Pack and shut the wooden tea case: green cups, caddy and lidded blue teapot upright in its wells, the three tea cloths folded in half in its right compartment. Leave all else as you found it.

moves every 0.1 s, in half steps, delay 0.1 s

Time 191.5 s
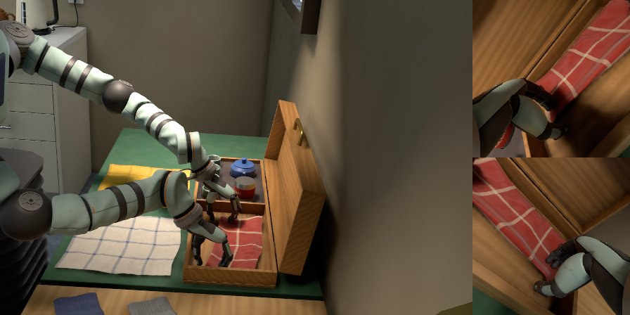C523 R498671492499600499600501491032t513517605i518562605m503562605e417621447 L502672543499600500400499509033t513483604i518438605m504438605e426613595

Rt500506500i500495500m500495500 Li500504500m500504500
Rt500505500i500493500m500495500 Lt500496500i500504500m500504500
Rt500505500i500493500m500495500 L496500501t500496500i500504500m500504500
R496502501t500505500 Li500504500
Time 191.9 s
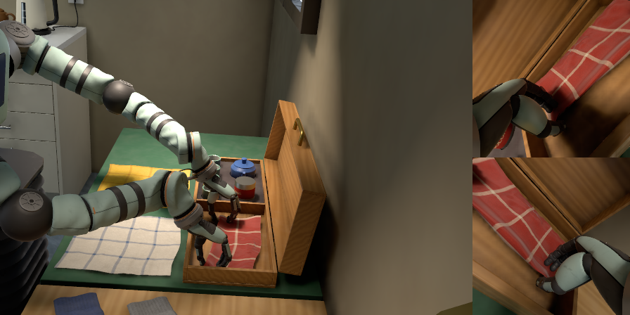C523 R498671492499600500600501491018t513524605i518554606m503555605e417621447 L502672543499600500400499509022t513477604i518443605m504443605e426613595

Rt500505500i500492499m500495500 Lt500496500i500505500m500504500
Rt500505500i500492499m500495500 Lm500504501
Rt500505499i500493499m500495500 Lt500496500i500505500
Rt500506500i500494500m500496501 Lt500496500i500505500m500504500
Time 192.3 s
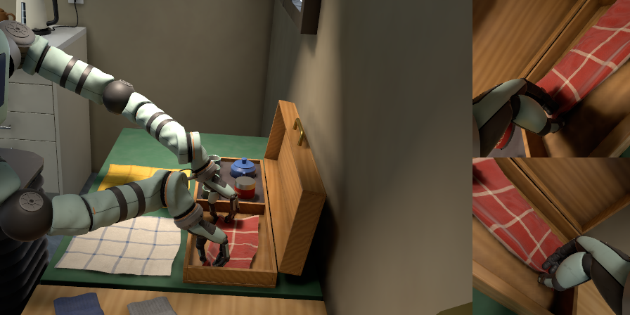C523 R498672492499600500600501491005t513529605i518546605m503548605e417621447 L502672543499600500400499509014t513474604i518447605m504448605e426613595

Rt500505500i500495500m500496501 Lt500496500i500505500m500505500
Rt500504500i500494499m500496500 Lt500496500i500505500
Rt500506500i500494498m500495500 Lt500496500i500505500m500504500
R496504501m500495500 Lt500495500i500505500m500504500
